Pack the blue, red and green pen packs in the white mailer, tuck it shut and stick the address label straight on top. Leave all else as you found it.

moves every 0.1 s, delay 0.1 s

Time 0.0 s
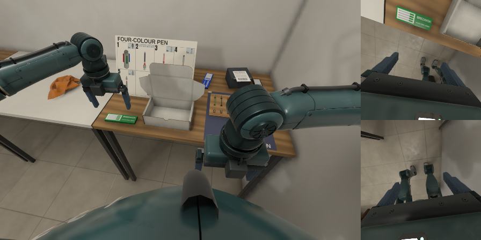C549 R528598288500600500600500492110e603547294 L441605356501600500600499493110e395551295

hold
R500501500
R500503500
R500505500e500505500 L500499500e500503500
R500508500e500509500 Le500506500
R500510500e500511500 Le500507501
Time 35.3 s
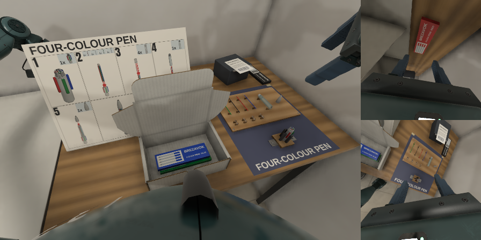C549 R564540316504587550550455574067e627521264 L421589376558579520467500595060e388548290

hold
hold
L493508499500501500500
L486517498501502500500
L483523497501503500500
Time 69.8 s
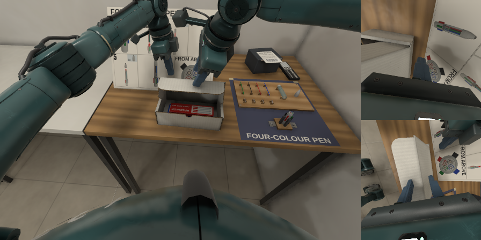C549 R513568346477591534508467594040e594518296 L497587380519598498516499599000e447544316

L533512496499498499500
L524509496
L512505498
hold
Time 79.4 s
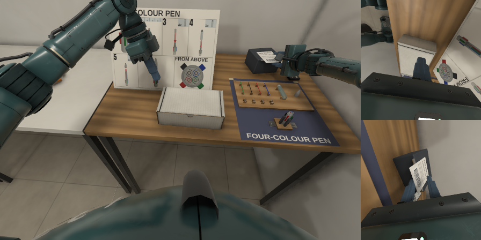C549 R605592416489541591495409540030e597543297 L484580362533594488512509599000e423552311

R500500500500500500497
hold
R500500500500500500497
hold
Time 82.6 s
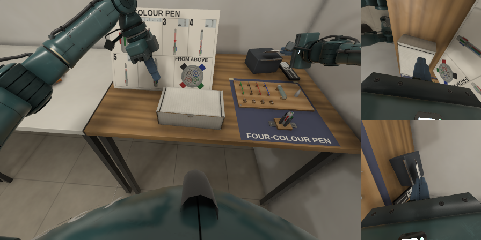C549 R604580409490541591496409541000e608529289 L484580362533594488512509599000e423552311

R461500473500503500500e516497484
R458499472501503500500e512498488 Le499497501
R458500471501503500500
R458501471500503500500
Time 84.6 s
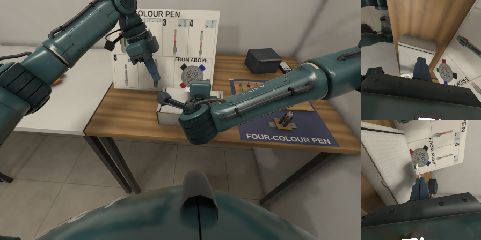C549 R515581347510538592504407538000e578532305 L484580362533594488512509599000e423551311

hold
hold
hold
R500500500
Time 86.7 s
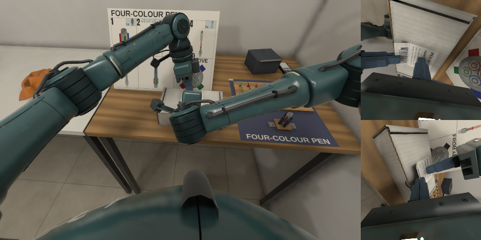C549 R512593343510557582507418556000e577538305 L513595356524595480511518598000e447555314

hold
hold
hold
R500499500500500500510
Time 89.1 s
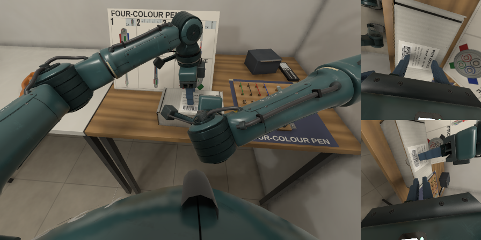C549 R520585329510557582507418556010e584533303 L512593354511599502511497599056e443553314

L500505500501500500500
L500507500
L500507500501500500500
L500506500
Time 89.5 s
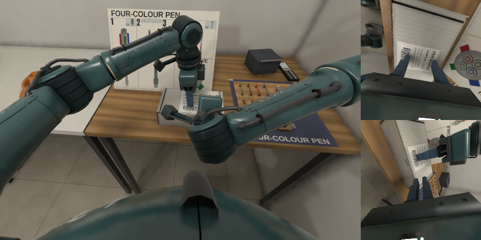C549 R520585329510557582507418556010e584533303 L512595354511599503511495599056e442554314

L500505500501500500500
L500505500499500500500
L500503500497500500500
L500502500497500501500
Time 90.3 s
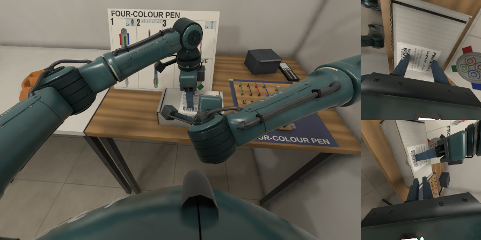C549 R520585329510557582507418556010e584533303 L512596355510599500511499599056e444554314

hold
R500500501
hold
R500500501
R500500501
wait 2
R500487500499500500540 L498492500
R500473500499500500540 L494481499499500500512
R500462499500500500540 L484475496
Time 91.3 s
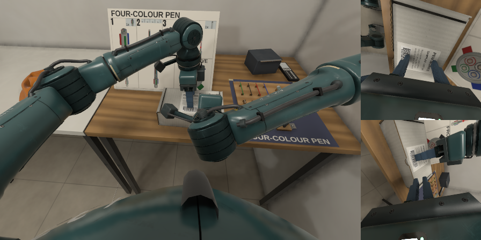C549 R520583330510557581507418557015e585532303 L512595354510599500511499599056e444554314

R500458499500500500540 L472477493
R500463500500500500535e503476494 L464478492e465492498
R500473500e501476494 L460478491e461490496
R500486500e500485496 L459478491e460484493
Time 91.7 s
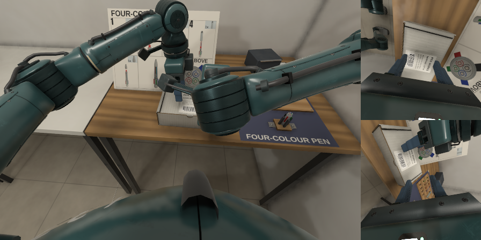C549 R520566329510557581507418557051e587523300 L501585352511599500511499599068e433550314

Re499495499 L461479492e462483492
L469484493e470484491
L478489495e478487492
R500500500 L489494498e489491496
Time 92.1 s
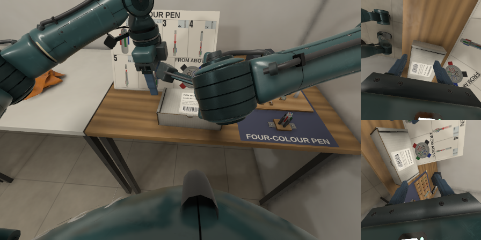C549 R520563329510557581507418557068e587519299 L484576348511599500511499599068e417544310

L497498499e497496499
Re500502500 Le500501500
hold
hold
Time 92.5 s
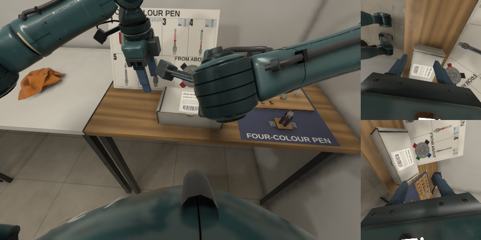C549 R520562329510557581507418557068e587518299 L481573347510599499511499599068e414541309

hold
hold
hold
hold
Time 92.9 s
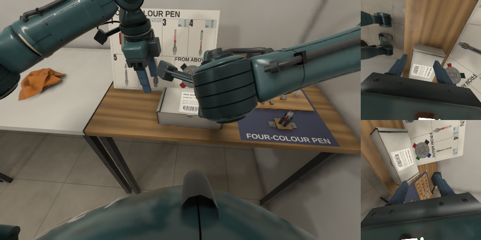C549 R520562329510557581507418557068e587519299 L482573348510599499511499599068e414541309

hold
hold
hold
hold
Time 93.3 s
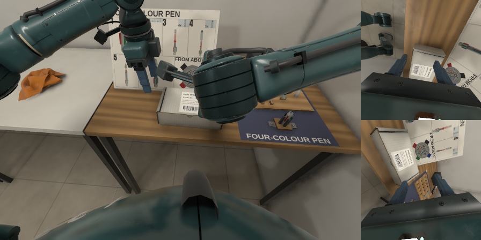C549 R520562329510557581507418557068e587519299 L482574348510599499511499599068e414541309

done
